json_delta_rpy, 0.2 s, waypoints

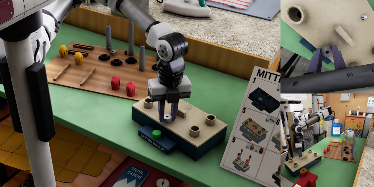R 484 -308 79, 0 0 -100, 63 -77 0, 24. Base. Camera -363 -627 768, 75 36 -56, 45 -90 2

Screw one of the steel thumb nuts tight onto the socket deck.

{"arm": {"position": {"x": 0.0, "y": 0.0, "z": -2.0}, "rotation": {"roll": 0.0, "pitch": 0.0, "yaw": -27.5}, "grip": 0.00}, "base": {"forward": -0.1, "left": 0.0, "turn_left": 0.0}}
